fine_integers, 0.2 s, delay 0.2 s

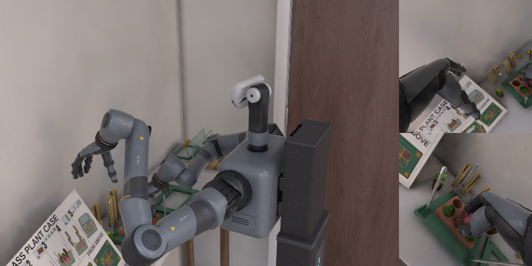R 439 98 72, 1 0 -100, 94 33 1, 26, tips 17 26 124, 26 69 124, 6 68 125, -14 43 57. L 449 300 332, 0 0 -100, -100 0 0, 96, tips 17 13 122, 29 -106 123, 6 -107 125, -18 -107 121. Camera -452 1290 1015, 44 -81 -39, -88 -47 -3
43892,9768,7171,18083,25602,84,2623,1672,2581,12357,2556,6924,12440,560,6782,12461,-1355,4282,5691,44919,29966,33173,22220,-22209,68,9600,1694,1268,12195,2906,-10600,12348,560,-10692,12458,-1799,-10700,12100

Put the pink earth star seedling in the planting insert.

43906,9828,5898,18076,25606,99,1134,1749,3270,12234,2556,6536,12368,560,6533,12345,-1337,4232,5739,44924,29981,33172,22223,-22208,66,9600,1695,1267,12196,2906,-10599,12348,560,-10692,12459,-1799,-10699,12100
